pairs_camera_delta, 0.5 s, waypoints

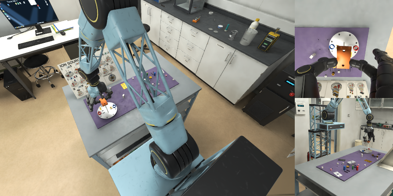R -318 19 952, 1 60 80, -85 43 -31, 31, tips 0 -30 159, 30 94 177, 0 25 160, -30 94 176. Base. Camera 914, 0 -61 -80

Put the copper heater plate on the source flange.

position x=+0 y=+10 z=+13 rotation rx=+0.4 ry=+0.2 rz=+0.4 grip=-15 thumb thumb_x=+0 thumb_y=+16 thumb_z=-9 index index_x=+0 index_y=+1 index_z=-1 middle middle_x=+0 middle_y=-24 middle_z=-14 ring ring_x=+0 ring_y=+1 ring_z=+0 | base forward=+0 left=+0 turn_left=+0.0
